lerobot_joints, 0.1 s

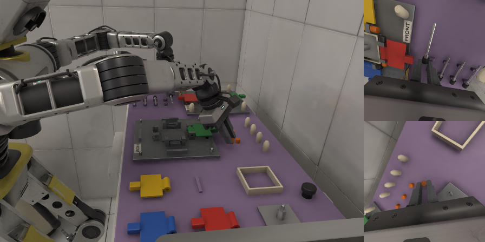R joints 105 8 -115 66 87 -63 -75, 625 -46 59, 48 -5 -88, -61 -74 -29, 13. L joints 96 61 -90 98 -92 88 -53, 480 318 68, 14 1 -99, -99 0 -14, 14. Torso joints 331. Base. Camera 378 -732 461, 13 89 -44, 99 -13 3
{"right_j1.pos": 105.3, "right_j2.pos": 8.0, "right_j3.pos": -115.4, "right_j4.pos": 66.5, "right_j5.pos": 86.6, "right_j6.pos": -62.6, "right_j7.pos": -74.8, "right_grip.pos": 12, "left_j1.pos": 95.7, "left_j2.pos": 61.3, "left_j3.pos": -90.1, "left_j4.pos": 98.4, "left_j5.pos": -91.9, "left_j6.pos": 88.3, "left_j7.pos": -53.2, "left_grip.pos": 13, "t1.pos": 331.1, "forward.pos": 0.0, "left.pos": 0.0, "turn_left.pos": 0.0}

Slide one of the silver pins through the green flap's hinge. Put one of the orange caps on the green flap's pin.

{"right_j1.pos": 104.2, "right_j2.pos": 16.8, "right_j3.pos": -110.3, "right_j4.pos": 74.7, "right_j5.pos": 91.6, "right_j6.pos": -57.7, "right_j7.pos": -68.2, "right_grip.pos": 0, "left_j1.pos": 95.3, "left_j2.pos": 57.1, "left_j3.pos": -90.0, "left_j4.pos": 103.7, "left_j5.pos": -97.1, "left_j6.pos": 83.7, "left_j7.pos": -43.2, "left_grip.pos": 4, "t1.pos": 330.8, "forward.pos": -0.1, "left.pos": 0.0, "turn_left.pos": 0.0}
